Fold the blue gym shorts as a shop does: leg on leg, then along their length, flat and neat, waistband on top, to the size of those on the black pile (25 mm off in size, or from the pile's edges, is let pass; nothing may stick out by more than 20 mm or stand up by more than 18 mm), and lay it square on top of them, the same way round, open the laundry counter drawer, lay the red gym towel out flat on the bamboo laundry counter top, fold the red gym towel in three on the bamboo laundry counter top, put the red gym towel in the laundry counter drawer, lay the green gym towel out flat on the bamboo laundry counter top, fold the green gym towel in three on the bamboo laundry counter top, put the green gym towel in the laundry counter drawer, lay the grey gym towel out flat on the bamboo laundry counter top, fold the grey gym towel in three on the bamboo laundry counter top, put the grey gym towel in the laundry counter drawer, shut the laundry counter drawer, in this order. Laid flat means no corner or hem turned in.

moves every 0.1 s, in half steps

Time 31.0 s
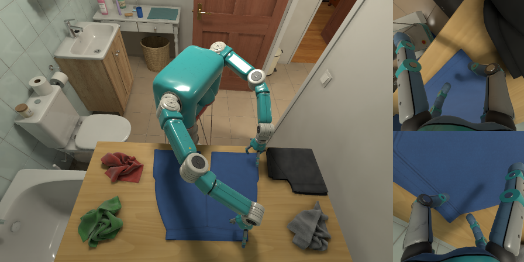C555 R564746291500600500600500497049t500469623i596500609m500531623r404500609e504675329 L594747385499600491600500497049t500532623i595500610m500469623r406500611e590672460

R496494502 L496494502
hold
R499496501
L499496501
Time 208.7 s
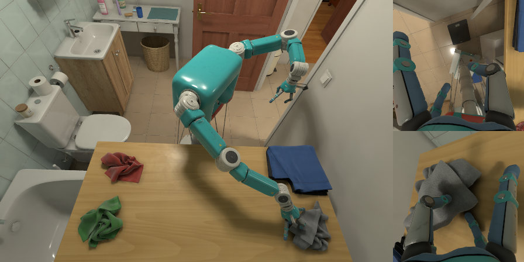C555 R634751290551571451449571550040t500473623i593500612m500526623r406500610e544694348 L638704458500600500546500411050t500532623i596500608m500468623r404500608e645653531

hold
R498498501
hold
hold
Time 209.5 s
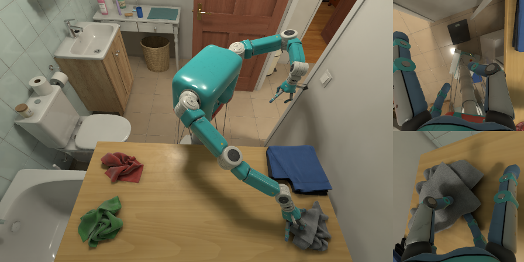C555 R634751290551571451450571549031t500478623i593500612m500523623r406500611e545694350 L638704458500600500546500411050t500532623i596500608m500468623r404500608e645653531

Rt500505500m500496500
Rt500505500m500496500
Rt500505500m500495500
Rt500505500m500495500
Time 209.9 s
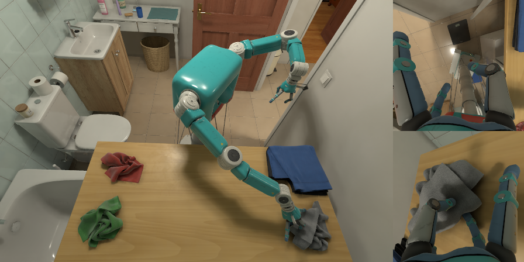C555 R634751290551571451450571550021t500484623i593500612m500519623r407500611e545694350 L638704458500600500546500411050t500532623i596500608m500468623r404500608e645653531

Rt500505500m500495500
Rt500506500m500495500
Rt500506500m500495500
Rt500506500m500495500
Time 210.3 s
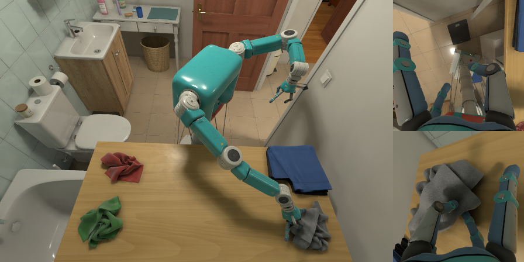C555 R634751290551571451450571550010t500490624i593500612m500514624r406500611e545694350 L638704458500600500546500411050t500532623i596500608m500468623r404500608e645653531

Rt500506500m500494500
Rt500506499m500494499
Rt500507499m500493499
Rt500508499m500492499
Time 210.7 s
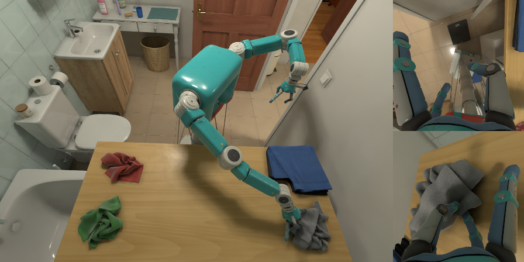C555 R634751290551571451450571550006t500494625i593500612m500513625r407500611e545694350 L638704458500600500546500411050t500532623i596500608m500468623r404500608e645653531

Rt500506497m500492496
Rt500516491i502500499m500477487r499500499
Rt500524483i499500501m500466476r502500501
Rt500527480i496500503m500462471r504500503
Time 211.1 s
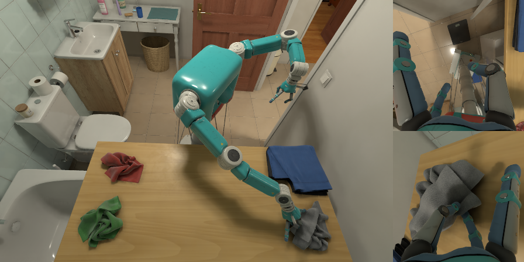C555 R634751290551571451450571550003t500496625i593500612m500512625r409500613e545694350 L638704458500600500546500411050t500532623i596500608m500468623r404500608e645653531

Ri494500504r505500504
Ri494500504r503500503
Ri494500504r502500501
Ri494500504r502500501
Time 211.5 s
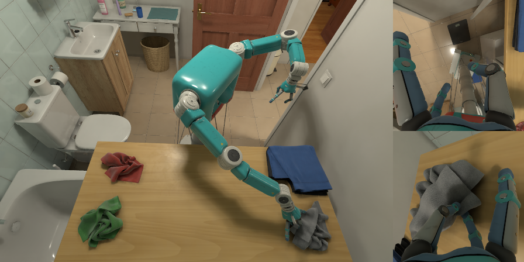C555 R634751290551571451450571550003t500496625i586500617m500512625r415500617e545694350 L638704458500600500546500411050t500532623i596500608m500468623r404500608e645653531

Ri494500503r503500502
Ri494500503r505500503
Ri495500503
Ri495500503r502500501
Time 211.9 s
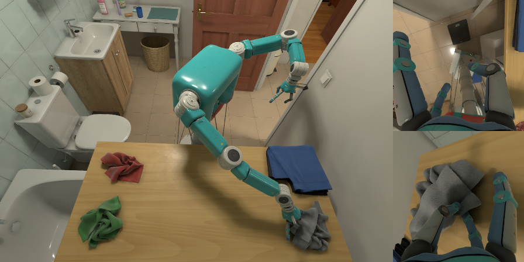C555 R634751290551571451450571550003t500496625i579500620m500512625r419500620e545694350 L638704458500600500546500411050t500532623i596500608m500468623r404500608e645653531

Rr502500501
Ri498500501r502500501
hold
Rr502500501
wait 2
Rr501500500
hold
Rr502500501
Rr503500501
hold
R496496500
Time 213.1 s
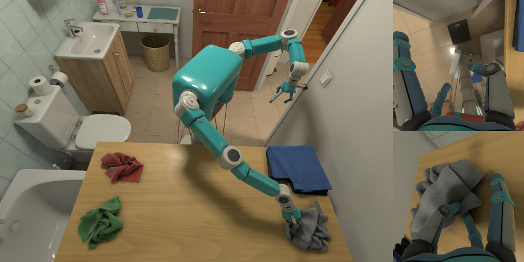C555 R634751290551571451450571550003t500496625i577500622m500512625r424500622e545694350 L638704458500600500546500411050t500532623i596500608m500468623r404500608e645653531

R484492498503498501500
R468486497
R454482494503496501500
R447482495503494503500
